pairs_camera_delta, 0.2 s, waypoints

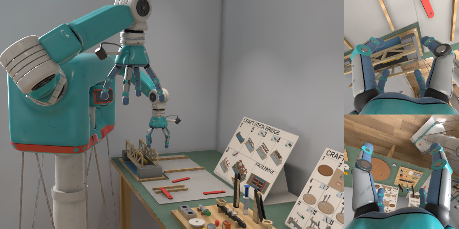R -99 -46 1077, -2 98 18, 13 -18 98, 126, tips 0 -73 123, 72 0 123, 0 72 123, -72 0 123. L -64 130 1958, -2 98 19, 69 15 -71, 92, tips 0 55 123, 51 0 123, 0 -50 123, -51 0 123. Base. Camera 633, 2 -98 -18

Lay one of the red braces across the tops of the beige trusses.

R: position x=+1 y=+1 z=-1 | L: position x=+42 y=+2 z=-27 rotation rx=+0.8 ry=-15.3 rz=-2.6 grip=-9 thumb thumb_x=+0 thumb_y=-7 thumb_z=+0 index index_x=-5 index_y=+0 index_z=+0 middle middle_x=+0 middle_y=+5 middle_z=+0 ring ring_x=+5 ring_y=+0 ring_z=+0 | base forward=+0 left=+0 turn_left=+0.0
